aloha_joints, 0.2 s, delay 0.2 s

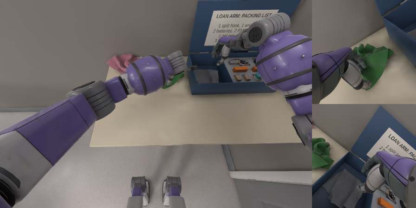R joints 67 43 -28 92 43 -71 16, 615 -287 911, 5 0 -100, 99 10 5, 35, tips 15 22 124, 21 72 125, 4 72 125, -13 72 121. L joints 81 1 -71 69 15 -81 76, 590 -61 801, -1 0 -100, -98 -21 1, 40, tips 15 -19 125, 21 -74 125, 4 -74 126, -12 -75 122. Torso joints 421. Base. Head 0 60. Camera 156 0 1286, 50 0 -87, 0 -100 0
[1.416, 0.025, -1.245, 1.204, 0.268, -1.414, 1.319, 0.42, 0.015, -0.019, 0.125, 0.021, -0.074, 0.125, 0.004, -0.074, 0.126, -0.012, -0.075, 0.122, 1.164, 0.757, -0.483, 1.600, 0.755, -1.248, 0.285, 0.37, 0.015, 0.022, 0.124, 0.021, 0.072, 0.125, 0.004, 0.072, 0.125, -0.013, 0.072, 0.121, 0.421, 0.000, 0.000, 0.000, -0.001, 1.049]

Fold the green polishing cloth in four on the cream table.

[1.411, -0.002, -1.248, 1.145, 0.256, -1.377, 1.320, 0.42, 0.015, -0.019, 0.124, 0.021, -0.074, 0.125, 0.004, -0.074, 0.126, -0.012, -0.075, 0.122, 1.164, 0.757, -0.482, 1.599, 0.756, -1.247, 0.284, 0.37, 0.015, 0.022, 0.124, 0.021, 0.072, 0.125, 0.004, 0.072, 0.125, -0.013, 0.072, 0.121, 0.421, 0.000, 0.000, 0.000, -0.001, 1.049]
